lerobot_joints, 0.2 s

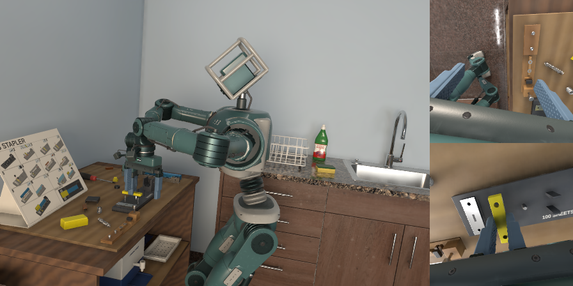R joints 99 11 -112 92 -81 70 -87, 435 4 74, 0 0 -100, -25 -97 0, 17. L joints 115 73 -108 126 -81 90 -69, 353 298 179, 0 -1 -100, 86 -51 0, 110. Torso joints 386. Base. Camera 185 1453 577, -4 -98 -19, -100 3 9
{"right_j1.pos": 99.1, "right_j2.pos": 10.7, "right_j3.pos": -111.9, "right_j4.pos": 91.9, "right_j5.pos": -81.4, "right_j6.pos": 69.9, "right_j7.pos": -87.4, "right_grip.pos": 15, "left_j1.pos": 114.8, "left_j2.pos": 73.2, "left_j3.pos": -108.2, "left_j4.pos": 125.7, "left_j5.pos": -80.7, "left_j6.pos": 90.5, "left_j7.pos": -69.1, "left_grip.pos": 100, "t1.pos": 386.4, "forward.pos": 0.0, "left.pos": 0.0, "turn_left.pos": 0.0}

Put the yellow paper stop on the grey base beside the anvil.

{"right_j1.pos": 98.7, "right_j2.pos": 10.4, "right_j3.pos": -112.1, "right_j4.pos": 91.6, "right_j5.pos": -81.9, "right_j6.pos": 69.4, "right_j7.pos": -87.3, "right_grip.pos": 0, "left_j1.pos": 114.8, "left_j2.pos": 73.3, "left_j3.pos": -108.2, "left_j4.pos": 125.7, "left_j5.pos": -80.7, "left_j6.pos": 90.4, "left_j7.pos": -69.1, "left_grip.pos": 100, "t1.pos": 386.4, "forward.pos": 0.0, "left.pos": 0.2, "turn_left.pos": 0.0}
